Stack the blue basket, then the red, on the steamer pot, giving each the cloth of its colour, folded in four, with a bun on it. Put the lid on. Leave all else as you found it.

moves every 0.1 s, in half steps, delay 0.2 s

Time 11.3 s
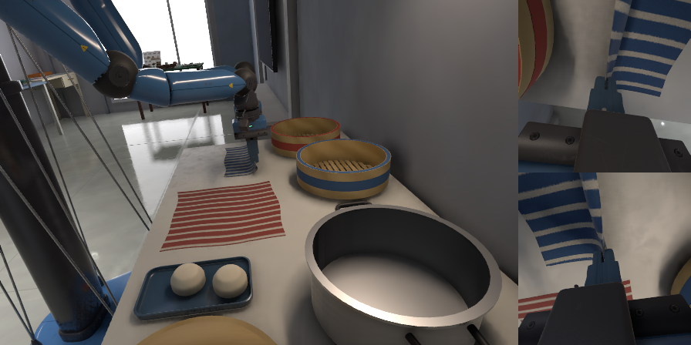C525 R489592463506600504599494509002e422513417 L484592517500600500400500491002e408527500

hold
R500500500500500498500
L500500500
hold
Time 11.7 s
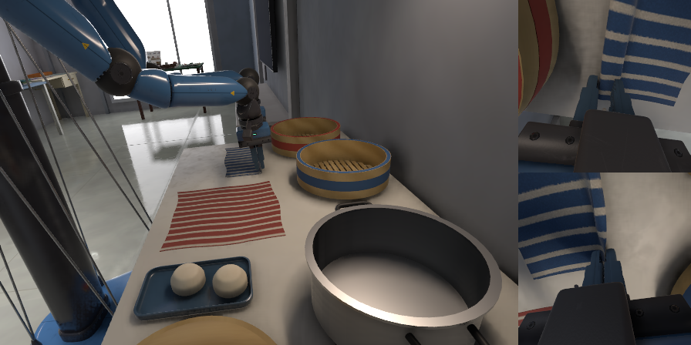C525 R491595463508599506599491509019e422513416 L486595517500600500400500491020e408526500

hold
hold
R508484501 L508484501
R516466500 L516468502
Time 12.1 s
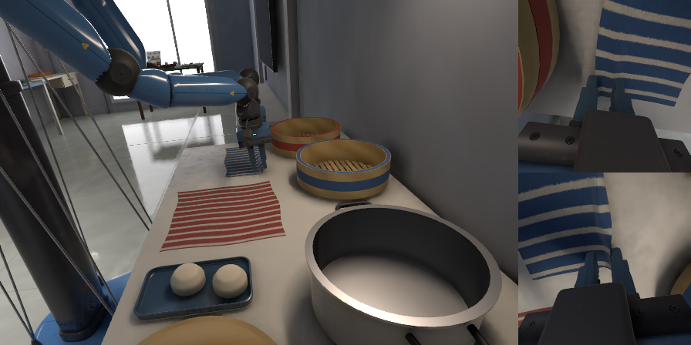C525 R491595463509599506599491509020e422513416 L486595517500600500400500491020e408526500

R503446496500504500500 L508450497
R480438482500510500509 L490442487500494500508
R452456455502530502500 L483456460500470500500
R435480429506550501517 L480480434500444500516
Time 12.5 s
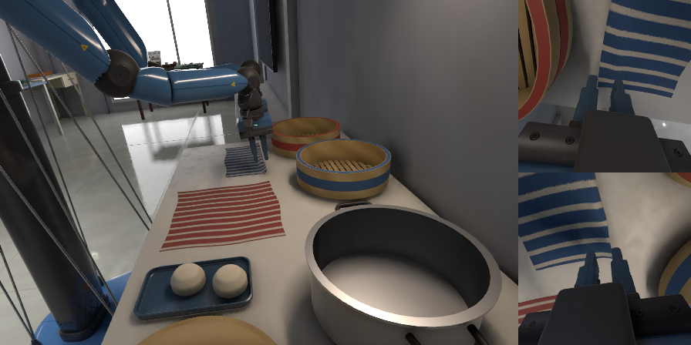C525 R491585461509599506599491505020e419516414 L487585516501600500401501489020e408526500

R427494416506558501500 L480494418500432500500
R427498414506558503520 L481500412498430502517
R429498416506558503500 L483502411498430502500
R429498416504560503508 L483502413498430500509
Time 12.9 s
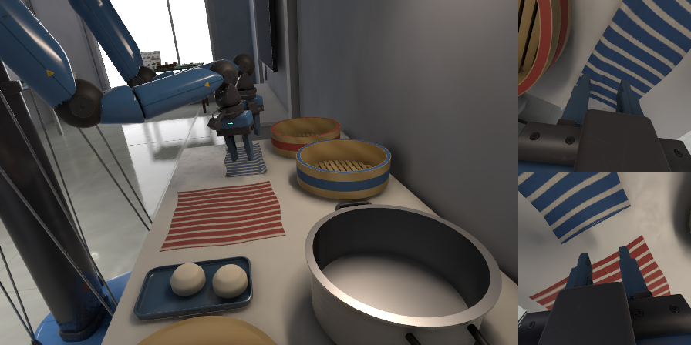C525 R476581445511599507594492466045e401528400 L483583500500600500416500446044e403528494

R429500416504560502500 L482502416498430500500
R427500414504560502508 L481502414498430500508
R427498414504558503500 L481500412500430500500
R429498416506558503507 L483500413500430500507
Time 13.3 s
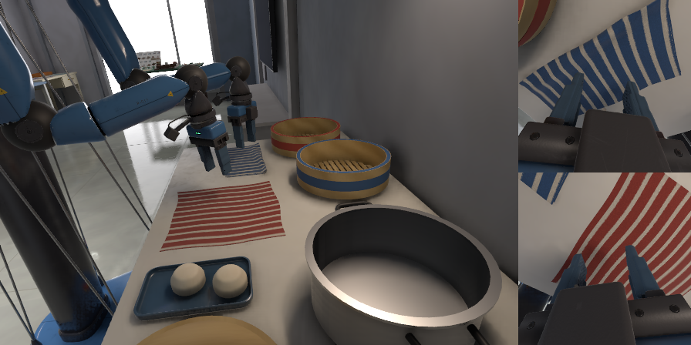C525 R461581427512599506570496428061e382532388 L480583481500600500455500411061e400529490

R434498423504554502500 L484502417498434500500
R442498435502548502500 L485502427498440500500
R465498460502528502500 L490500455498462500500
R488500487
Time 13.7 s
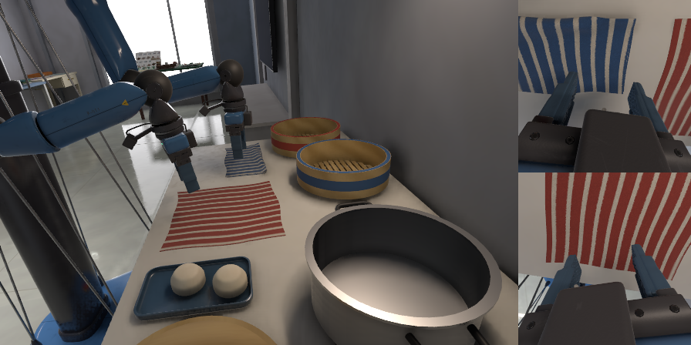C525 R447580410513599505535500406068e364532381 L476583463500600500503500400068e399529485

hold
R502502502498500500500
hold
hold
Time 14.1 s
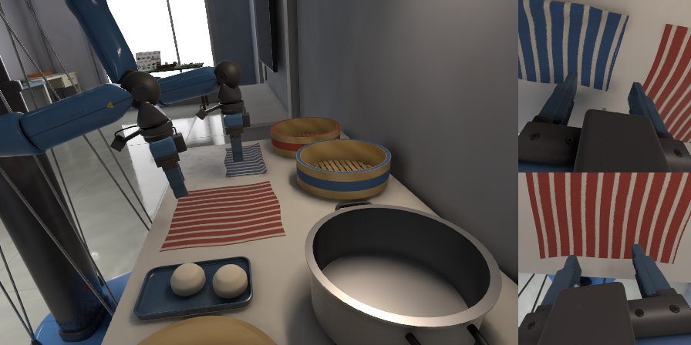C525 R445580408513599504532500405068e362532380 L476583461500600500509500400068e399529485

hold
hold
L511524511504496502500
L523548521508492501500
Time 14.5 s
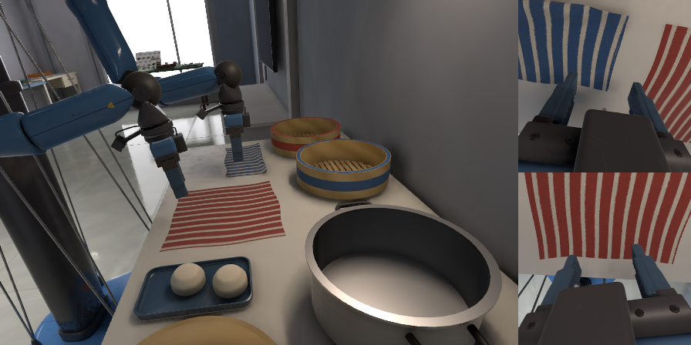C525 R445580408513599504532500405068e362532380 L476583461500600500509499400068e399529485

L521556520506492499500
L511552511504496500500
L504540503502498500500
L500526502500500500489
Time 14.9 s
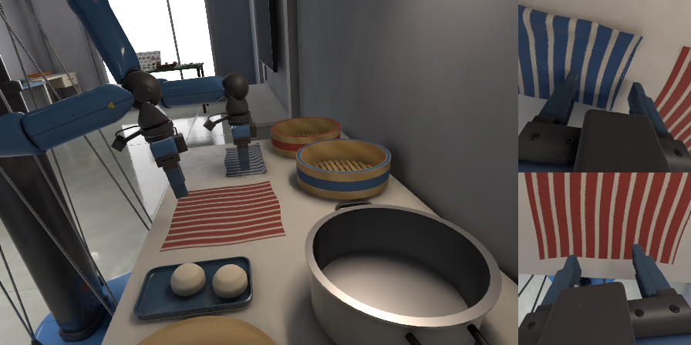C525 R445580408513599504532500405068e362532380 L479595464499600504514504401068e403528484

L497514506
L497504510500500498478
L498504514
L496504517502500502469
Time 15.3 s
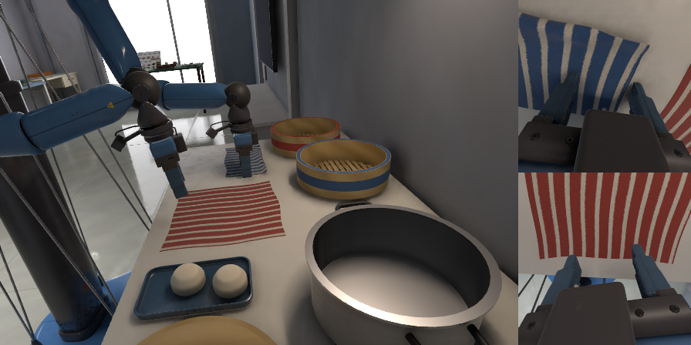C525 R445580408513599504532500405068e362532380 L479598465500600503514503401065e403528485

L496504519
L496504519502500500490
L496504517502500500490
L496504515500500500490
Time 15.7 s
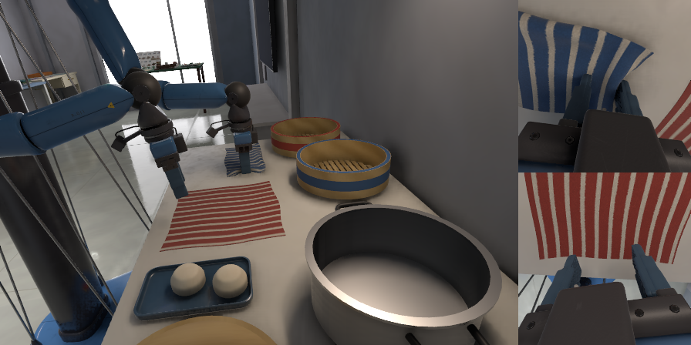C525 R445580408513599504532500405068e362532380 L479598468500600504514504401026e402528486

L498504514500500500490
L497504512500500500492
L496504515500500500493
L496504515
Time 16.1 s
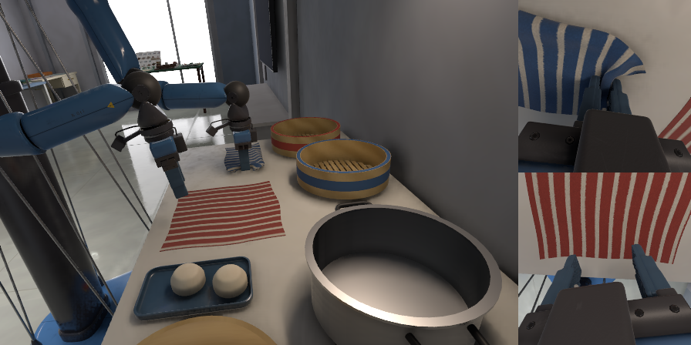C525 R445580408513599504532500405068e362532380 L479598471500600504514503401008e401529487

hold
L498502504
L498496502
L498484504
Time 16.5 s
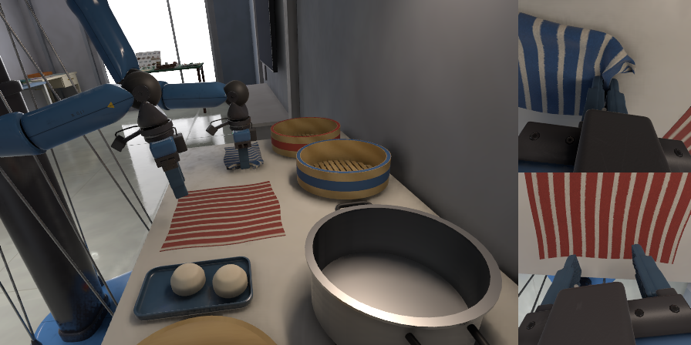C525 R445580408513599504532500405068e362532380 L478598473500600503514503401007e401529487

L498462514498500500500
L495442529494500499500
L493438543486500498500
L491444556476500499500
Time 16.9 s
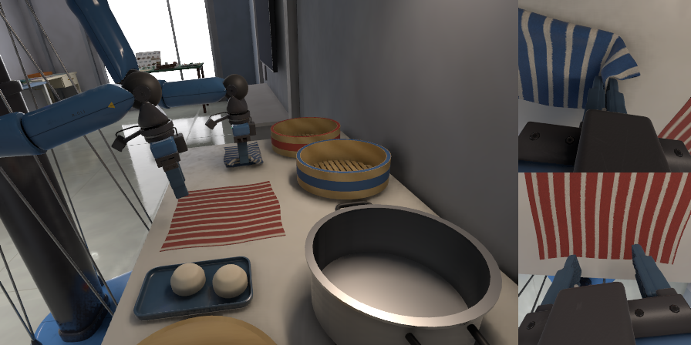C525 R445580408513599504532500405068e362532380 L478590476501600501514501401006e399530489

L490456570467500496500
L489474578463500494500
L488498580459500495500
L489516578455500495500
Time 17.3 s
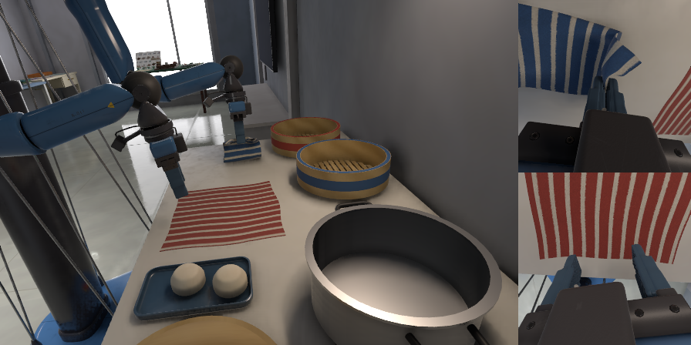C525 R445580408513599504532500405068e362532380 L476581490504598478514478403006e394531495

L492532567457500495500
L493542557461500495500
L492548549465500494500
L495544541469500496500
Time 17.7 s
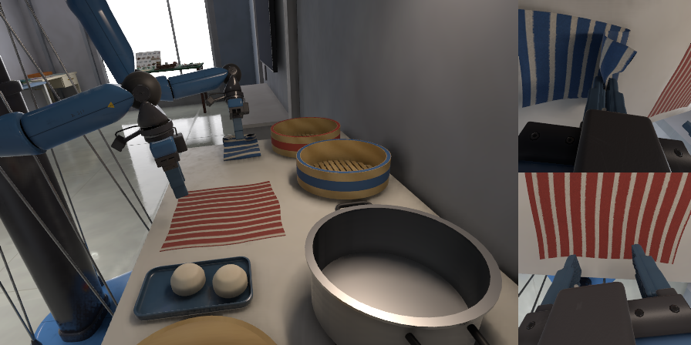C525 R445580408513599504532500405068e362532380 L474587505507585448512447416006e397530503

L497526525484500498500
L499508508496500498495
hold
hold
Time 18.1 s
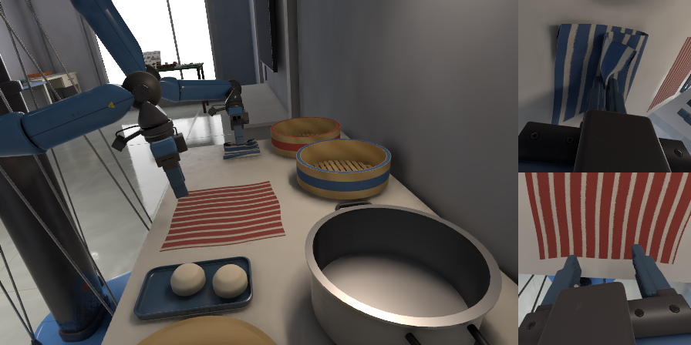C525 R445580408513599504532500405068e362532380 L473593511509576436510435425006e402527509

hold
hold
hold
L498500502500500500519
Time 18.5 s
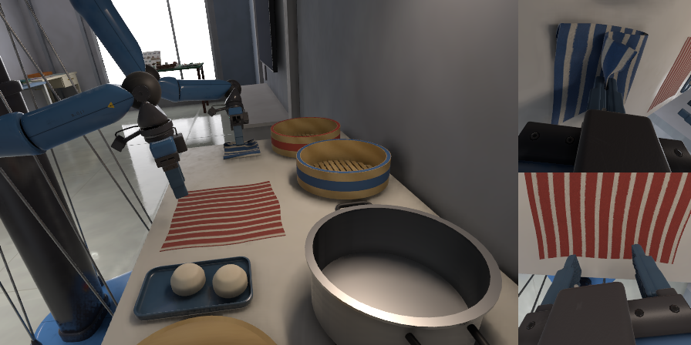C525 R445580408513599504532500405068e362532380 L473593511509576436510435424003e401527508

hold
hold
L500498500
hold
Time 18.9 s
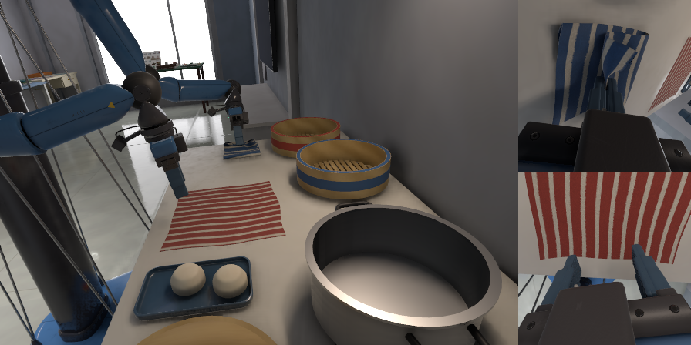C525 R445580408513599504532500405068e362532380 L473593511509576436510436424017e401528508

L500500502504500502500
L499504510529500505500
L496508519555500507500
L495506527567500508500
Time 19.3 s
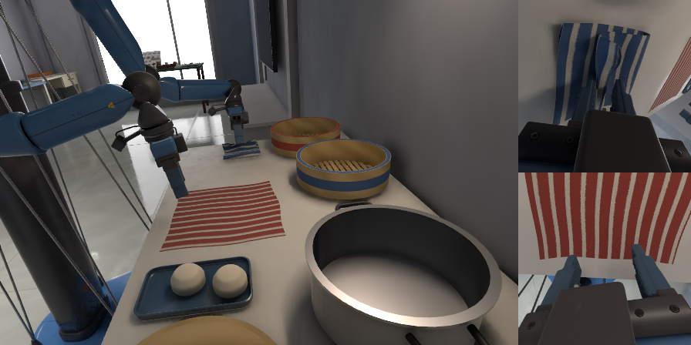C525 R445580408513599504532500405068e362532380 L473594513508582443511443419022e400528507

L496502531565500508500
L496492537557498507500
L493478543547498506500
L491458545527500505500
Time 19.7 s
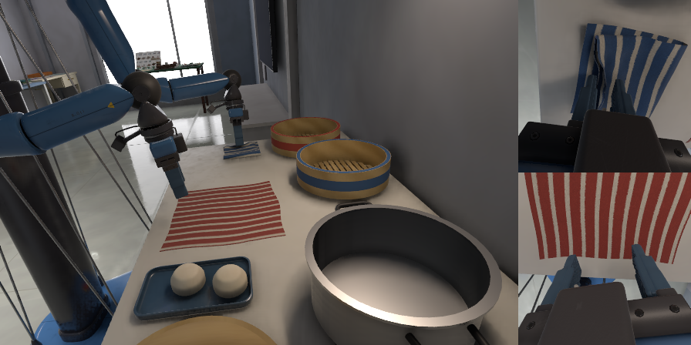C525 R445580408513599504532500405068e362532380 L472594519502599488514487402022e395530500

L488446550508500503517
L478458569
L468482588500500500533
L463494597
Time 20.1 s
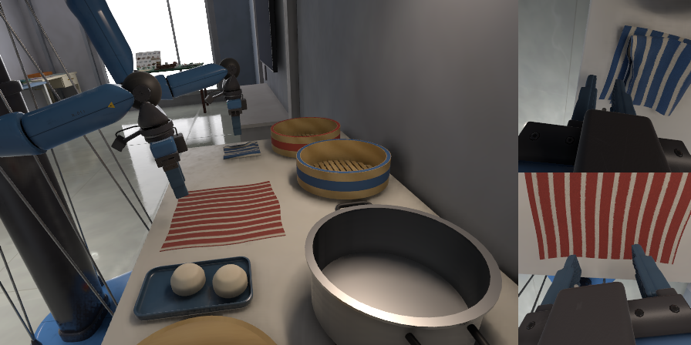C525 R445580408513599504532500405068e362532380 L469584531500600499515499401032e395530501

L461498597500502500522
L464500589
L473500574
L483500542
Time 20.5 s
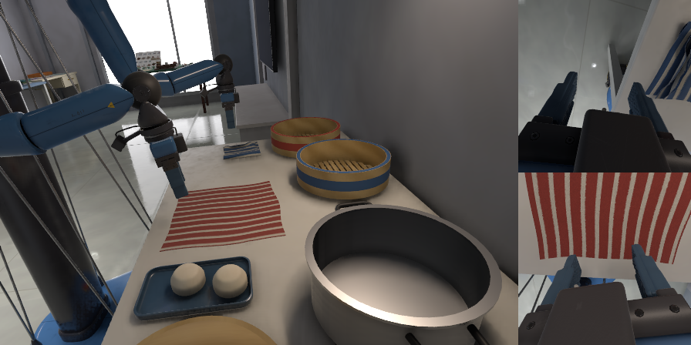C525 R445580408513599504532500405068e362532380 L460584552501600499514499401068e395530506

hold
L500500500
hold
hold
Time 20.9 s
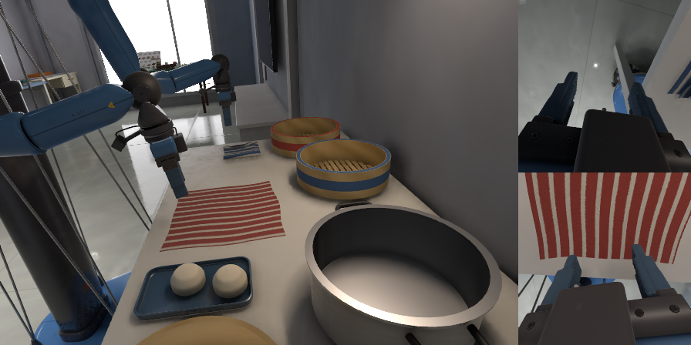C525 R445580408513599504532500405068e362532380 L458584558501600499514499401068e395529508

hold
B501497500
B503488500
B505476501
B508464501
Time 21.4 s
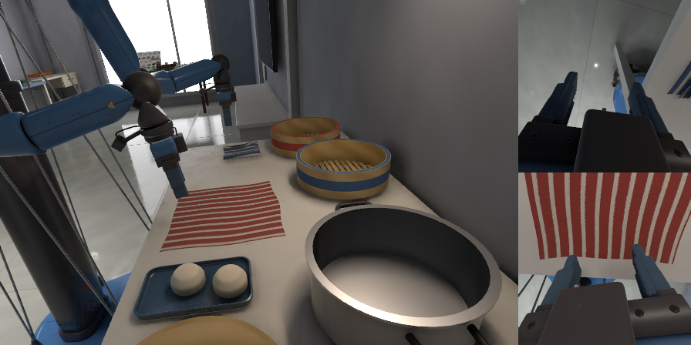C525 R445580407513599504532500405068e363532378 L459584557501600499514499401068e396529506

B510453501
B512445502
B513441502
B514440502
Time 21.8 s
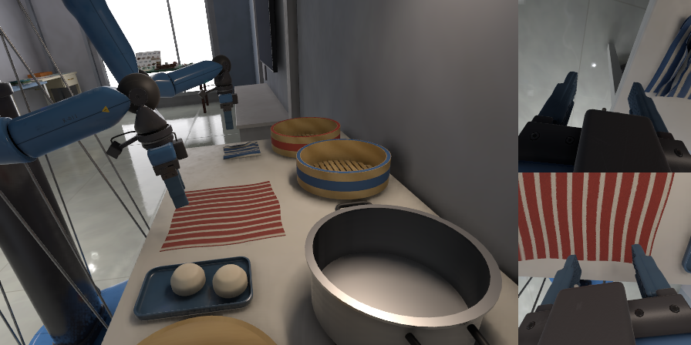C525 R449580390513599504532500405068e367532359 L462584540501600499514499401068e400529487

B513441502
B512445502
B510451501
B509460501
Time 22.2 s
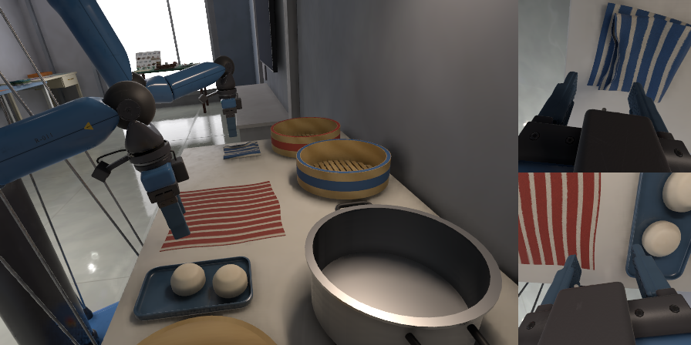C525 R456580364513599504533500405068e374532333 L467584514501600500515499401068e405529462

B507471501
B504485501
hold
hold
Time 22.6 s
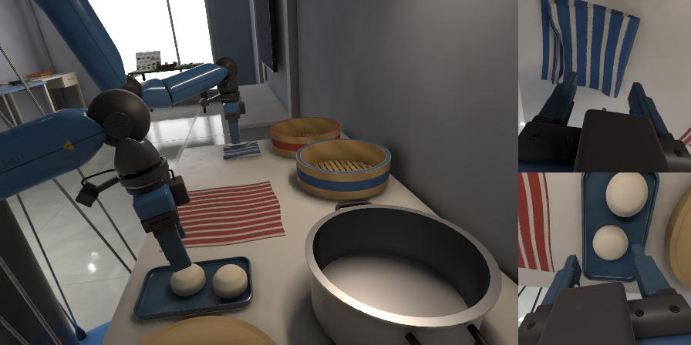C525 R460581348513599505533501406068e377532320 L471583498500600500515500401068e408529448

hold
hold
hold
hold
